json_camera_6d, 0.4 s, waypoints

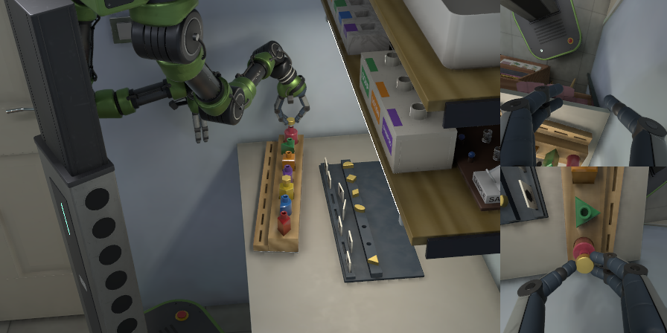R 132 -154 2189, 3 80 59, -100 2 2, 18, tips 0 -18 145, 12 17 146, -12 17 146. L -158 -110 2160, 5 81 59, -19 -57 80, 60, tips 0 39 145, 12 -38 146, -12 -38 146. Base. Camera 2108, -5 -81 -59
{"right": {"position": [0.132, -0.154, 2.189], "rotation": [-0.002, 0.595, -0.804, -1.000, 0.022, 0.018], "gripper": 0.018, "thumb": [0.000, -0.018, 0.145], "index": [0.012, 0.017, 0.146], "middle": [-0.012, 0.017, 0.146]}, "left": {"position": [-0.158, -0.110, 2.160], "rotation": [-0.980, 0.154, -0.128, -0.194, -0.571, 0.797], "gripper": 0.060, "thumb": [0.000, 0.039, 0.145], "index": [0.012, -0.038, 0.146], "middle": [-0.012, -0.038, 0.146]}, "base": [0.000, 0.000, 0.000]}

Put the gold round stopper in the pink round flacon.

{"right": {"position": [0.132, -0.144, 2.196], "rotation": [-0.001, 0.595, -0.804, -1.000, 0.023, 0.018], "gripper": 0.003, "thumb": [0.000, -0.007, 0.141], "index": [0.012, 0.007, 0.142], "middle": [-0.012, 0.008, 0.143]}, "left": {"position": [-0.158, -0.110, 2.160], "rotation": [-0.980, 0.154, -0.128, -0.193, -0.572, 0.797], "gripper": 0.060, "thumb": [0.000, 0.040, 0.145], "index": [0.012, -0.038, 0.146], "middle": [-0.012, -0.038, 0.146]}, "base": [0.000, 0.000, 0.000]}
